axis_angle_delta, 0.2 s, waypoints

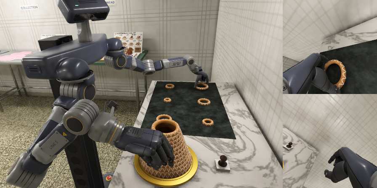R 416 -421 243, 43 0 -90, 90 0 43, 12, tips 15 28 124, 15 67 126, 7 43 74, -10 40 66, -22 39 59. L 601 612 29, 0 0 -100, -85 -52 0, 65, tips 15 8 124, 15 -100 125, 6 -43 69, -10 -41 61, -21 -40 55. Base. Camera 456 -782 617, -21 88 -43, 98 21 -5

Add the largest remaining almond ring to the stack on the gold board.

right position: 0.0 0.0 0.0; gripper: 1.2; thumb: 0.0 0.0 0.0; index: 0.0 0.0 0.0; middle: 0.0 -0.1 -0.1; ring: 0.0 0.0 0.0; little: 0.1 0.1 -0.1
left position: -0.9 -3.4 1.1; rotation: 0.00 0.00 -1.00 2.5; gripper: 4.9; thumb: 0.0 -0.6 0.1; index: 0.0 0.6 0.2; middle: 0.0 0.0 0.0; ring: 0.0 0.1 0.0; little: 0.0 0.0 0.0
base: 0.0 0.0 0.0
